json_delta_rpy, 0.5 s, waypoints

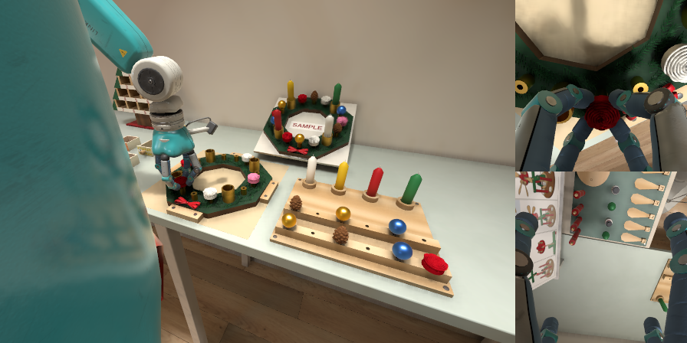R 520 -255 407, 0 0 -100, 0 100 0, 126, tips 0 -73 123, 72 0 123, 0 72 123, -72 0 123. L 208 516 43, 0 1 -100, 72 -70 -1, 24, tips 0 18 122, 18 0 123, 0 -19 123, -19 0 122. Base. Head 57 31. Camera 125 75 313, 47 72 -51, 83 -55 0

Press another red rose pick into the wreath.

{"right": {"position": {"x": 0.0, "y": 0.0, "z": -0.1}, "thumb": {"thumb_x": 0.0, "thumb_y": 0.1, "thumb_z": 0.0}, "index": {"index_x": -0.1, "index_y": 0.0, "index_z": 0.0}, "middle": {"middle_x": 0.0, "middle_y": -0.1, "middle_z": 0.0}}, "left": {"position": {"x": -0.2, "y": -0.7, "z": -10.1}, "grip": 0.07, "thumb": {"thumb_x": 0.0, "thumb_y": -10.7, "thumb_z": -5.1}, "index": {"index_x": -16.8, "index_y": 0.0, "index_z": -8.4}, "middle": {"middle_x": 0.0, "middle_y": 16.8, "middle_z": -8.2}, "ring": {"ring_x": 16.8, "ring_y": 0.0, "ring_z": -8.2}}, "head": {"pan": -0.1, "tilt": 0.0}}
